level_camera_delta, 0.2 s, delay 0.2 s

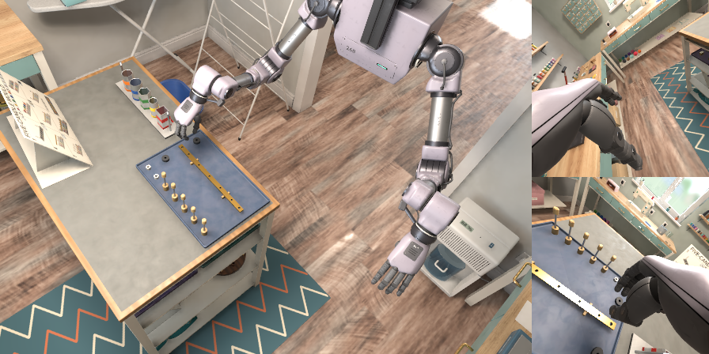R -178 1130 963, 0 100 -1, -70 0 -72, 26, tips 15 27 124, 22 68 125, 5 68 125, -11 40 66, -27 38 59. L 428 1000 413, 0 100 0, 62 0 78, 96, tips 15 12 123, 26 -105 124, 5 -106 125, -16 -106 122, -40 -102 103. Base. Camera 1292, 7 82 57, 100 -9 0

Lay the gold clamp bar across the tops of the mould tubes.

R560507425501506500504t500498500i500502500m500501500r500500500l500500500 L500500500 B500500500
